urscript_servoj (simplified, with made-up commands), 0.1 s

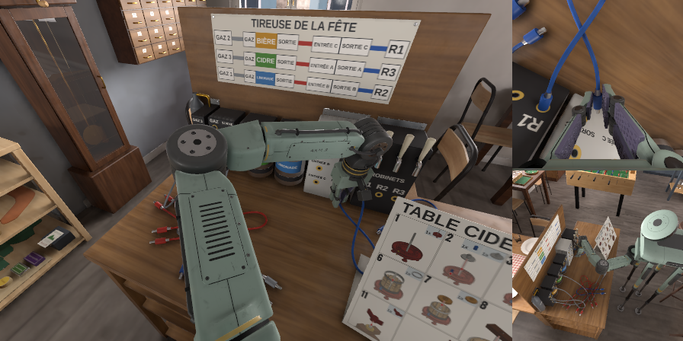R joints -49 106 91 105 -94 -81 -88, 765 -22 77, 21 6 -98, -51 86 -6, 15. Torso joints 602. Base. Camera 235 32 563, 72 30 -63, 38 -92 0
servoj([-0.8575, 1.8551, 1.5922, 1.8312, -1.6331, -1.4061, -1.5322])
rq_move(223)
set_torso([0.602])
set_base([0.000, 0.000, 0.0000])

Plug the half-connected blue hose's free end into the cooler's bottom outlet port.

servoj([-0.9031, 1.8400, 1.5539, 1.8619, -1.6532, -1.4035, -1.1800])
rq_move(255)
set_torso([0.603])
